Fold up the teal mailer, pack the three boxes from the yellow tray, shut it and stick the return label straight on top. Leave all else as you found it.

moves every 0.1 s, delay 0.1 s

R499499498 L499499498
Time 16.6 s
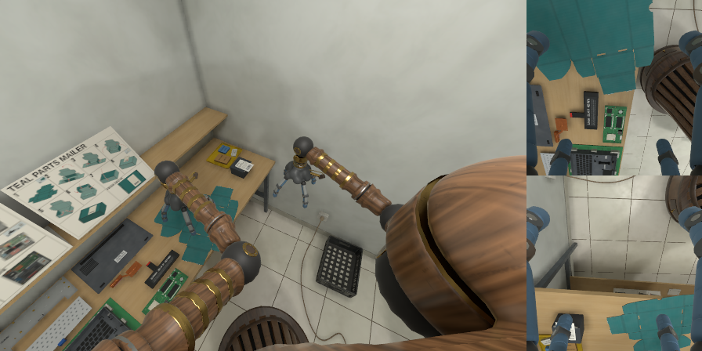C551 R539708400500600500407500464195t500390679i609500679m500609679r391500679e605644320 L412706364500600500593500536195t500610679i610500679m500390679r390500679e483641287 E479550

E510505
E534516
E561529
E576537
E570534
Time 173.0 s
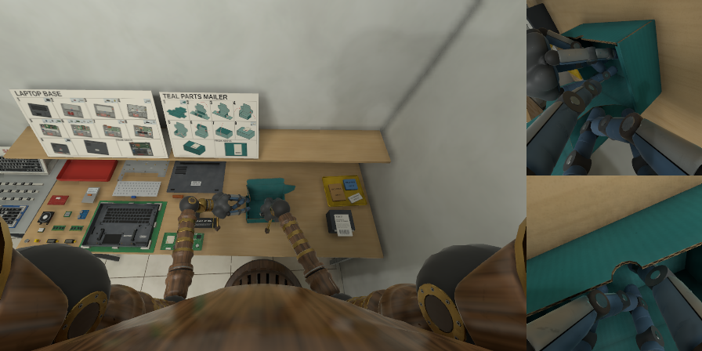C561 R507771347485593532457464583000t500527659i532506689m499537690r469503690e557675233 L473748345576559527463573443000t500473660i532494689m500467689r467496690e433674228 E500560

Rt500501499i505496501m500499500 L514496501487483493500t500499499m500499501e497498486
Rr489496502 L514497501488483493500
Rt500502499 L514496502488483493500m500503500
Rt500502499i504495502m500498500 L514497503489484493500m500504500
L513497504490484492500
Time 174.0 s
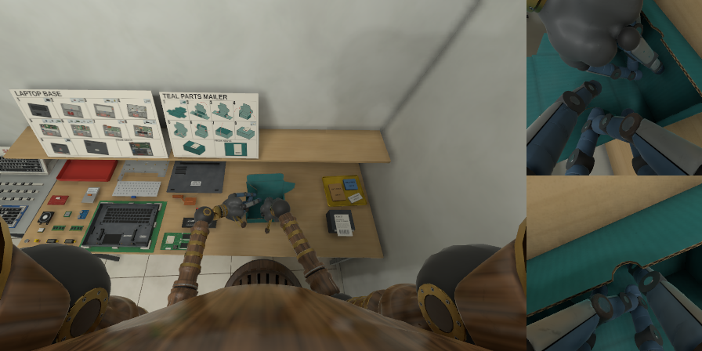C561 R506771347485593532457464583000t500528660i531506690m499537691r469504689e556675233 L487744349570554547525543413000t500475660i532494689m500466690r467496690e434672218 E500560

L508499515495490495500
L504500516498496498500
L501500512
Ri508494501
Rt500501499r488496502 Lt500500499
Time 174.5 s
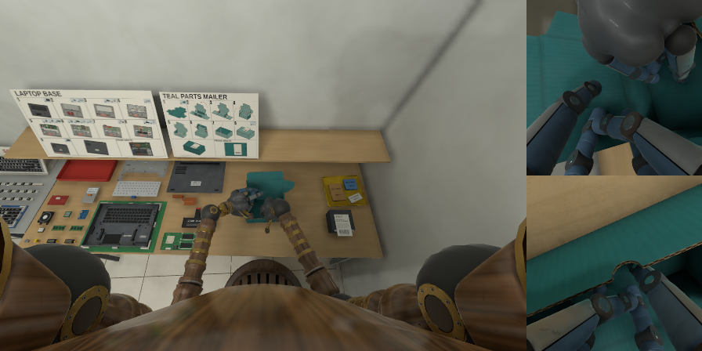C561 R506771347484593532457464583000t500528660i531506690m499537691r469504689e556675233 L489744355567553552538536414000t500475660i532494689m499470688r467496690e435673221 E500560

Ri508494501
Ri507494501 L495501486502501505500
Ri506493501m500497499r491495502 L486502462506504513500t500499499m499500500
Rt500500499i505493501 L484503452508507518500r501500500
Ri506494502r491496502 L487503459507508519500
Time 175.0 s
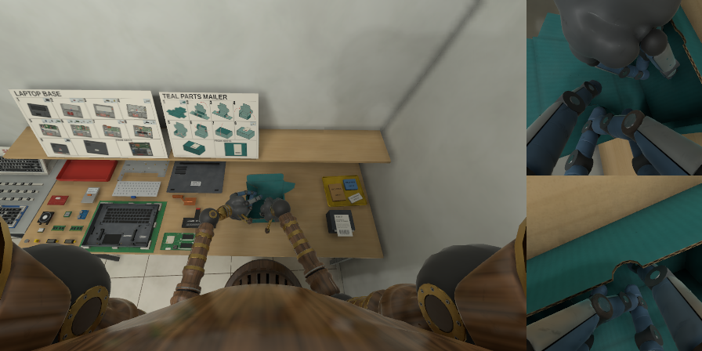C561 R506771347484593532457464583000t500528660i532506689m499536690r469503689e556675233 L484745342561560552525547416000t500475659i532494689m499469689r467496690e433669208 E500560

Ri507493502m500498499 L492503471506508517500m500498500
Rt500501499i506493502m500499500 L496503480504507515500m500496501
Ri506493501 L499502489502505510500m500495501r499500500
Rt500502499m500499500 L500501496t500499499m500494501
L500501500500501501500t500498500m500501500r499500500
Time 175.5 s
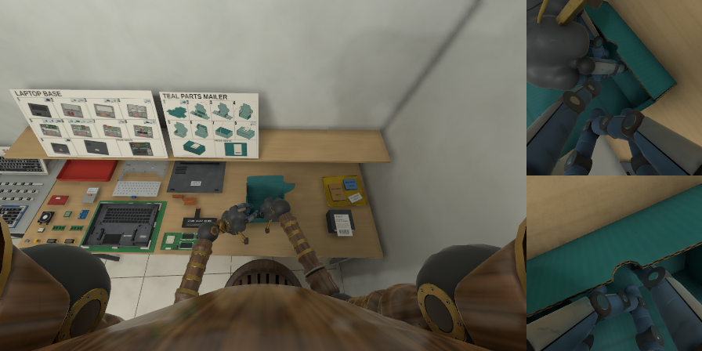C561 R506771347484593532457464583000t500528659i532506689m499537690r468504689e556675233 L481746332552569551505557418000t500474659i532494689m499464690r468496690e431666199 E500560

Ri503493501 Lt500498500r500500499
Lr501500500
Rr492496503 Lt500498499
R501504497 Lm500499501
R502489495i504492501r491496503
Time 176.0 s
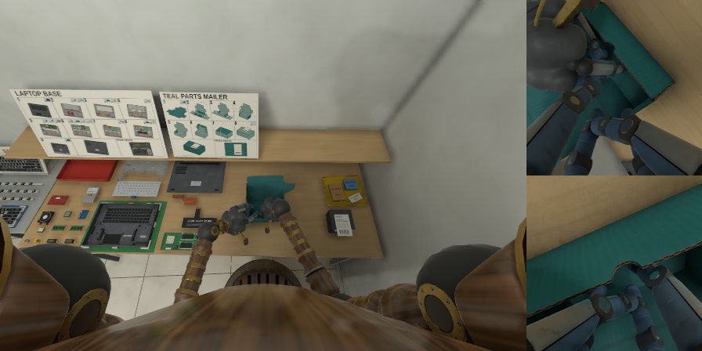C561 R506770346484594532457465583000t500528659i532504689m499537690r467504690e556675232 L481746332552569550504557418000t500472659i532494689m499464690r468496690e431666199 E500560

R505470493498499500500r489495502 Lm500501500r499500500
R505452490i500503500r502501499 Lm500505499
R507451485i497506500r507503498 Lt500498499r499500500
R509458483i497506500r508504498 Lr500500499
R512473487500497500500 L505500500499502506500m500504499
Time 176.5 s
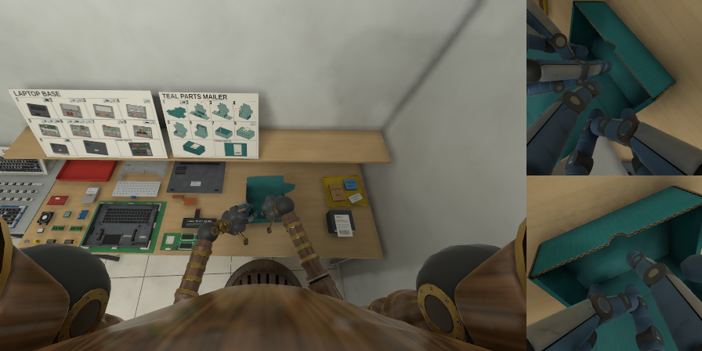C561 R510749340484594530456466583000t500528659i534504690m499537690r472502689e558673221 L481746332552569550504557418000t500472660i532494689m499463691r468496690e431666198 E500560

R515489493501493500500r502501499 L513500504496504514500t500499499
R517498497501491500500r494500501 L517499507494506519500
R520501498501488500500 L519498509493506522500m500503499r500500501
R527501501502480500500 L522498511493507524500
R532501503503473501500 L524498512493508526500m500502500
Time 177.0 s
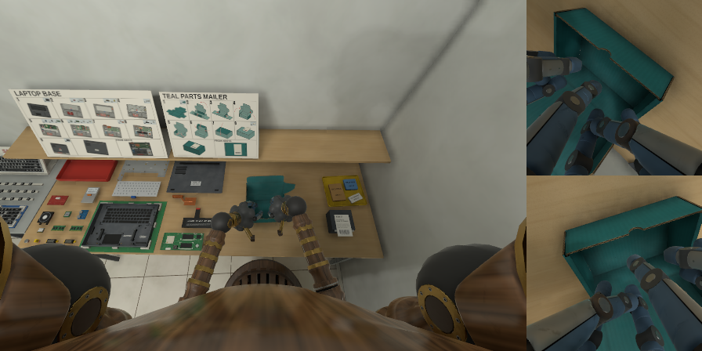C561 R518746338478593529442464573000t500528659i532505690m499537690r477503688e560672217 L488746334532586539480547414000t500472659i532494689m499464690r467496690e436671211 E500560

R534500506504470501500 L520501511494506521500t500499499m500501500
R535500508505469501500 L512507510497502510500m500501500
R534501509505468502500 L507511508m500503499
R533501510505468502500 L504515506
R534500512506467502500 L503523507t500503502m500502500
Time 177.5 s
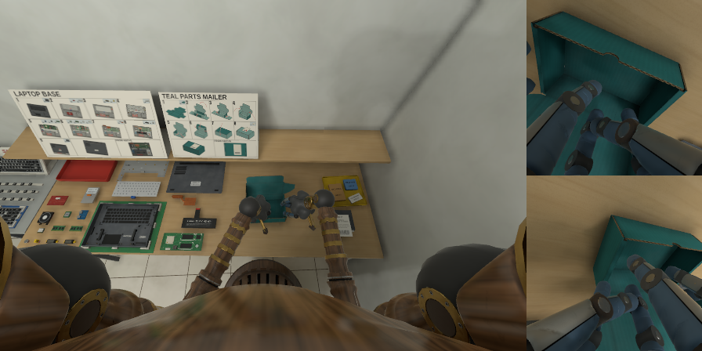C561 R538747342460590517412457519000t500528659i532505690m499537690r476503688e563674226 L495751340513594532465534413000t500471659i532494689m499463690r468496690e438674226 E500560

R535501514506467502500 L502530508m500501500
R534501517506469504500 L502531508500500500500t500503503
R532501520507472505500 L502532507t500497497m500504499
R525500523507477507500t500502499m500497500 L501528505
R515500527507483511500 L500521502t500496497
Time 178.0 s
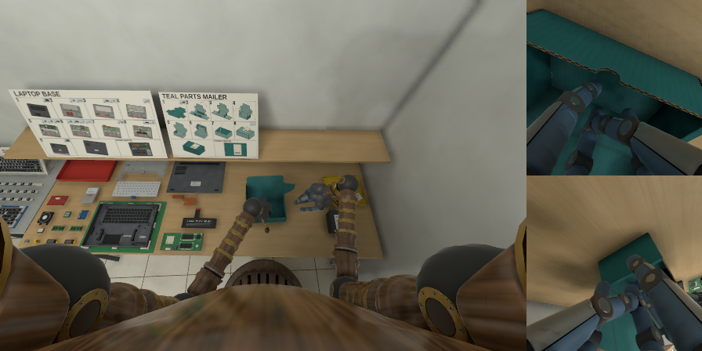C561 R554747351446584504419450468000t500528659i532505690m499537690r476503688e562675252 L496767344513594531465534413000t500473660i532494689m499464690r468496690e440675234 E500560

R507500530508487515500 L500514501t500497498
R500500533508489517500t500501499m500495499 L500511500r498501500
R496500534508490517500m500496499 L501513499t500498498m500502500
R494500532507492516500 Lt500499499
R495500522504496511500m500496499 L500513500i501501501r499502500
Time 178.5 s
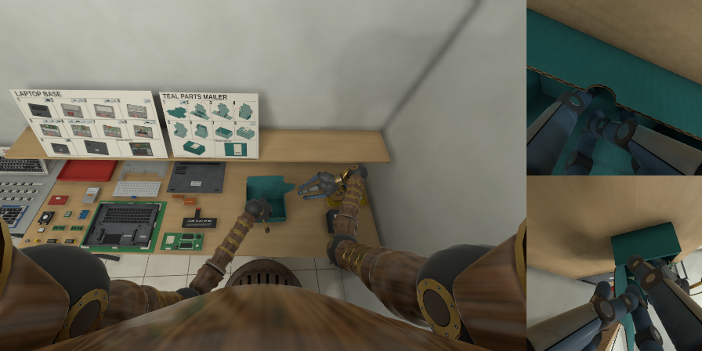C561 R555747369422563500449436443000t500529660i532505690m499538691r476503688e566668286 L497771347512594533465535413000t500472660i531494689m499463691r469495690e440675236 E500560

R497500510502499504500t500500499m500495499 Lt500500499i501502501m500504499r499503500
Rm500496499 Li502501501
Lt500501501i503501501m500504499
Rt500501498 Lt500499500i502501500
R496500505500502499500t500502498 Lt500499499i501501500
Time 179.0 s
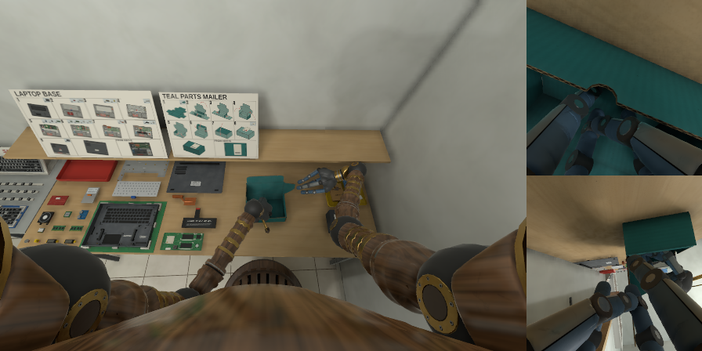C561 R554746373418557499455434440000t500528659i532505690m499536690r476503688e567666289 L497771347512594533465535413000t500474661i530494690m499465690r468496689e440675236 E500560

R489500514500506500500 Lt500499499i500501499r500503500
R483500514500506500500t500501499m500498500 Li504501501
R478500505500501500500t500501499 Lt500499499
R482499494499498500500 Li504501501r501503500
R493499486498498500500m500496499 Li505501501
